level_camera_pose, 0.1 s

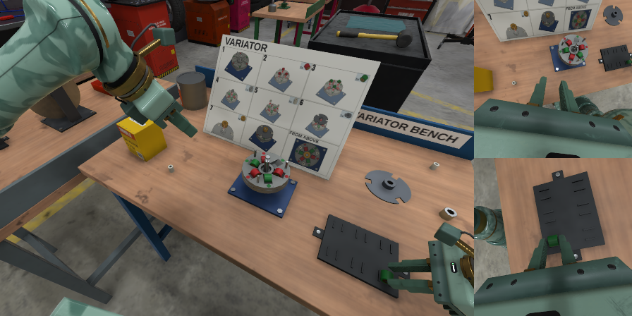R 330 476 125, -45 86 24, 48 1 88, 25. L -102 251 335, 40 86 31, 60 1 -80, 27. Base. Camera 519, 0 72 70, 100 0 0
R582619281455586524548501588025 L474563334540586531560501420027 B500500500

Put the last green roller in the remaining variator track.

R582620281455586524548501588025
